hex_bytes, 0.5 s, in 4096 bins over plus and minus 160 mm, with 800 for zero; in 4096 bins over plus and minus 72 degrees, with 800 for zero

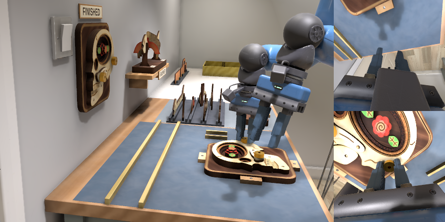R 232 320 951, 0 100 0, -76 0 65, 24. L 209 235 694, -26 96 -8, 73 15 -67, 31. Camera 371, 1 25 97, 100 -3 0

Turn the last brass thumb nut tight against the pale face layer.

7FE8008058018006AF9618007FF800800800800AC5
